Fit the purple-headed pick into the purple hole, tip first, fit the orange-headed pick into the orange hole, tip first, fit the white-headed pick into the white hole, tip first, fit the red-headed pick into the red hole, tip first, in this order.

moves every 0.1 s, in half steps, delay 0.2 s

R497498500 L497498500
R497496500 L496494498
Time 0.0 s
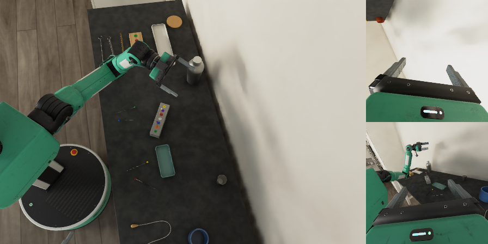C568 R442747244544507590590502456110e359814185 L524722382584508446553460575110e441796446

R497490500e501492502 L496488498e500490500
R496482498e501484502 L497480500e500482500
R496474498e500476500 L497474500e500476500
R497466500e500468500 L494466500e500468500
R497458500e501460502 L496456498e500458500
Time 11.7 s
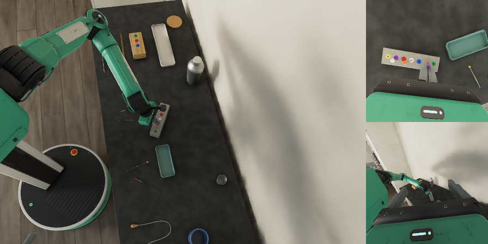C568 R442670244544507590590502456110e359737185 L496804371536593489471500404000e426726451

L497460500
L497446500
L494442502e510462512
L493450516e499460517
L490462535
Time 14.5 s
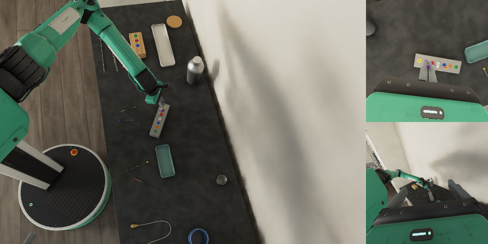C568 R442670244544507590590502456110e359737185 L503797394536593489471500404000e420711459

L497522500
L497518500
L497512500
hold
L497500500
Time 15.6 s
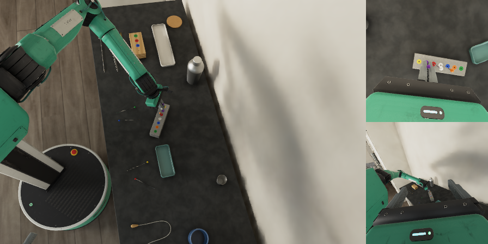C568 R442670244544507590590502456110e359737185 L503804394536593489471500404013e422713458

L494496500
L481488503
L466480503
L457480481
L461486455
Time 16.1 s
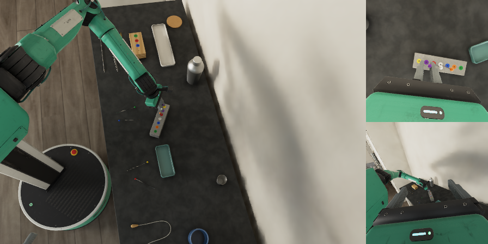C568 R443670244544507590590502456110e359737185 L501803394536593489471500404016e419712459

L473492447500502500500
L483496456500502500500
L492498475
hold
L494498500
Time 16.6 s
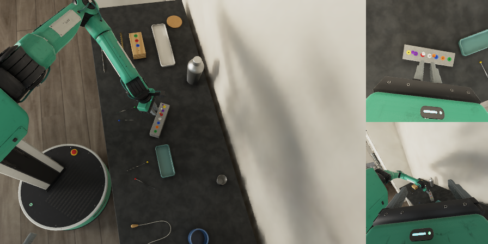C568 R442670244544507590590502456110e359737185 L494801385536593489471500404016e420715458

hold
hold
hold
L515506495
L528516492
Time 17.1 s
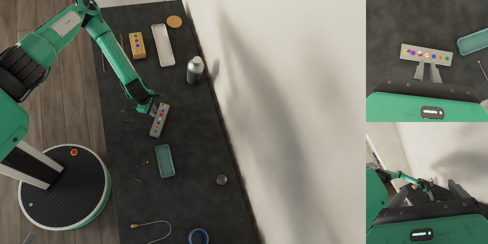C568 R442670244544507590590502456110e359737185 L493801384536593489471500404016e420715458

L526514491
L518508493
L507504496
hold
hold
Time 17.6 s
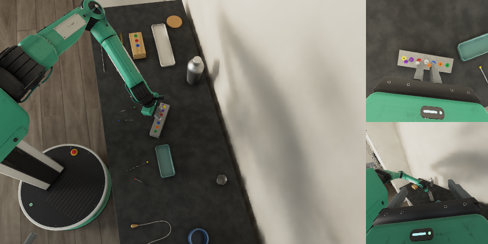C568 R443670244544507590590502456110e359737185 L499804382536593489471500404016e425717455

L496496501499500498484
hold
L497498500500500500500
hold
hold
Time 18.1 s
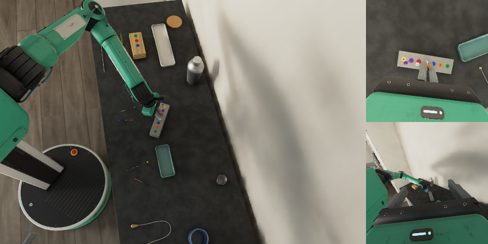C568 R442670244544507590590502456110e359737185 L499804382536592489471500404001e425717455

hold
L497478500
L497456500
L497440500e501470510
L495438494e499476508
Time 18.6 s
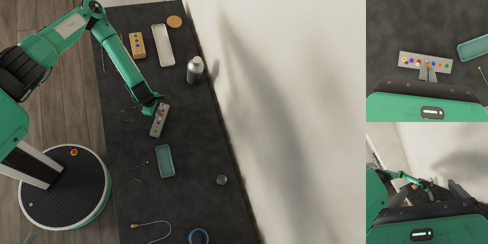C568 R443670244544507590590502456110e359737185 L499800382536593489471500404000e426714456

L487450469
L481470445
L481496445
L487516461
L490522479
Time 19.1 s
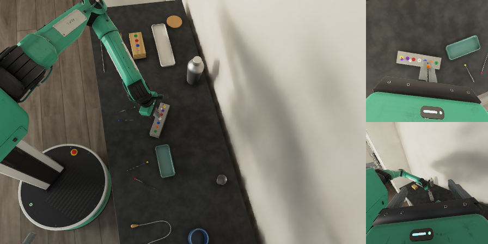C568 R442670244544507590590502456110e359737185 L496791374536593489471500404000e430711455

L493518492
L494510500
L496504501
hold
hold
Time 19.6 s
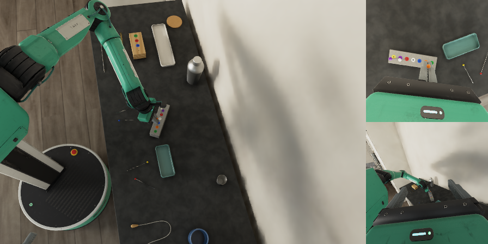C568 R442670244544507590590502456110e359737185 L495795371536593489470500404000e431715453

L497498500
L497498500
hold
L497500500
L497502500
L497506500
L497510500
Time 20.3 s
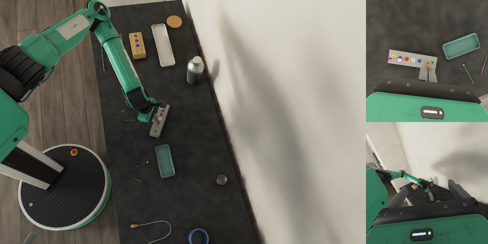C568 R442670244544507590590502456110e359737185 L496796371536593489470500404000e431716453

L497516500
L497520500
L497522500
L497522500
L497518500
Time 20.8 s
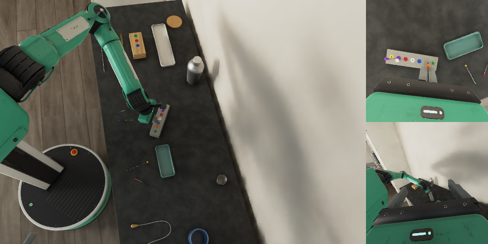C568 R442670244544507590590502456110e359737185 L496800371536593489470500404000e430720452

L497512500
L497506500
hold
hold
L497498500500500500516
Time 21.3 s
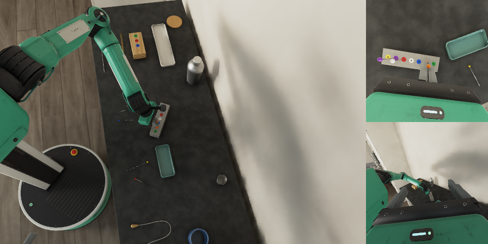C568 R442670244544507590590502456110e359737185 L496804371536593489470500404000e429723451

hold
hold
hold
L496496501
L484490506e492494507
L474482512
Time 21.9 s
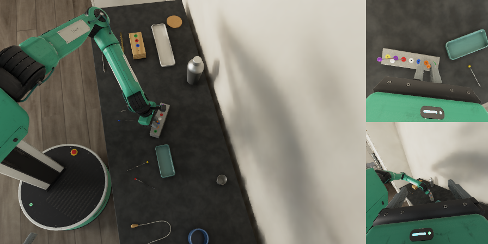C568 R442670244544507590590502456110e359737185 L495804371536593489470500404017e429722451

L475482532
L488484553
L504490566
L515496566
L516498555
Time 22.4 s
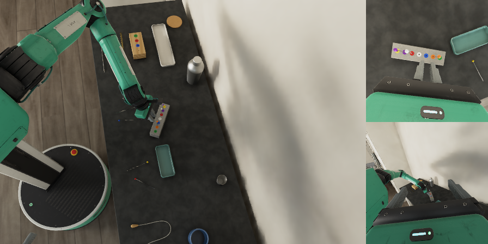C568 R442670244544507590590502456110e359737185 L492801381536593489470500404017e426710457

L511498541
L504498520
hold
R496498498 L497496500
hold
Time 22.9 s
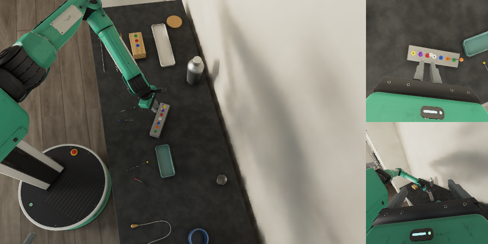C568 R442670244544507590590502456110e359737185 L495801390536593488470500404017e423706459

hold
L510506494
L525514489502498499500
L528514489
L518508493
L506502498
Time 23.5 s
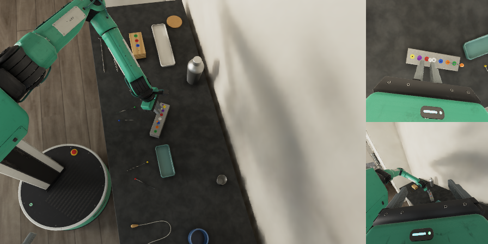C568 R442670244544507590590502456110e359737185 L499803389537592490471501404017e427706458

hold
hold
L497496500499500498484
hold
hold
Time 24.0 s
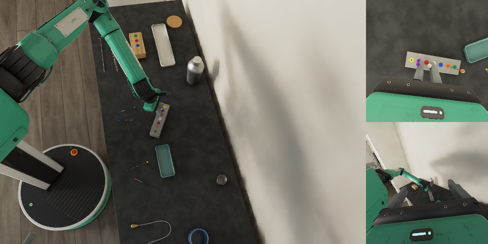C568 R442670244544507590590502456110e359737185 L501804388537592489471500404015e430706457

L497498500
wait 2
L497482500
L497464500
L496452498e488488508
L495448497e475506508
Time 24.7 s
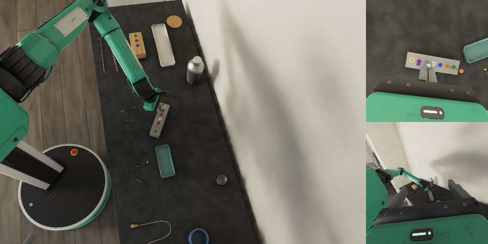C568 R443670244544507590590502456110e359737185 L501802388537592489471500404000e430706457

L492448488e475518505
L489458478e492514499
L491484474
L492510475
L495522485
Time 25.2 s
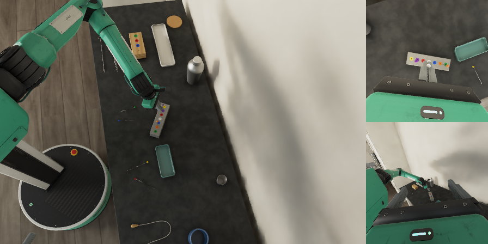C568 R442670244544507590590502456110e359737185 L499791385537592489471500404000e424707459

L496518495
L496508501
L496502501
L496500498
hold
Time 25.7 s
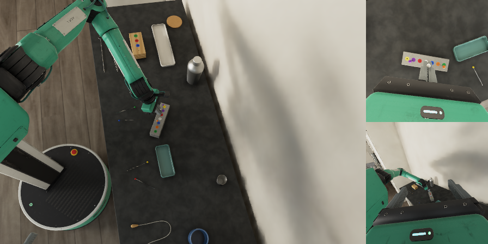C568 R443670244544507590590502456110e359737185 L499795383537592489471500404000e428707457

L497498500
hold
hold
L497498500
L497500500
L497504500
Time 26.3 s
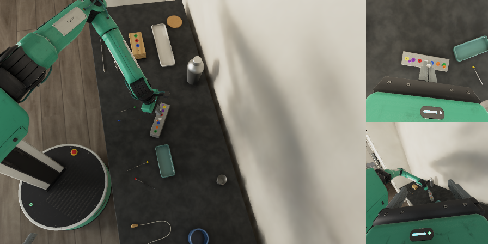C568 R442670244544507590590502456110e359737185 L499796382537592489471500404000e428707457

L497510500
L497516500
L497520500
L497522500
L497522500
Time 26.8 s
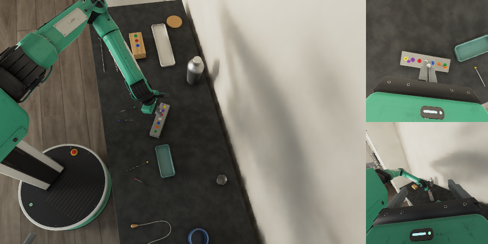C568 R442670244544507590590502456110e359737185 L499799382537592489471500404000e429708457

L497518500
L497512500
hold
L497500500
hold
